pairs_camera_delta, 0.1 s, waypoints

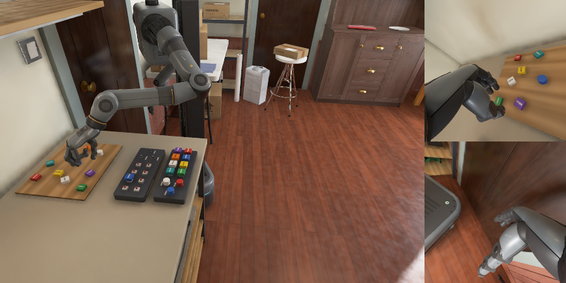R -402 -238 1886, 22 74 63, -90 40 -15, 96, tips 17 -13 122, 29 106 123, 6 107 125, -18 107 121. L -452 61 884, -5 84 54, 80 -29 53, 37, tips 17 -20 123, 26 -73 125, 6 -74 124, -13 -40 66. Base. Camera 1468, 1 -82 -58

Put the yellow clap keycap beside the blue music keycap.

R: position x=+0 y=+0 z=+0 | L: position x=-32 y=-1 z=+6 rotation rx=-0.2 ry=+7.1 rz=+5.7 grip=-1 thumb thumb_x=+0 thumb_y=+0 thumb_z=+0 index index_x=+0 index_y=+0 index_z=+0 middle middle_x=+0 middle_y=-1 middle_z=+0 ring ring_x=+0 ring_y=+0 ring_z=+0 | base forward=+0 left=+0 turn_left=+0.0
